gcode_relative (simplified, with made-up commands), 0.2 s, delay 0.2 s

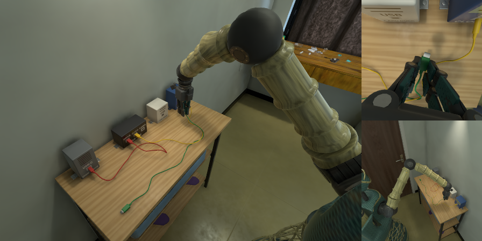R 494 -737 886, 0 1 -100, -89 -46 0, 16. Base. Camera 668 58 1511, -15 -74 -65, -99 16 5

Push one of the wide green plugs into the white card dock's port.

G91 G1 X16.0 Y3.1 Z-14.6 A0.2 B-0.4 C5.8 S0.3
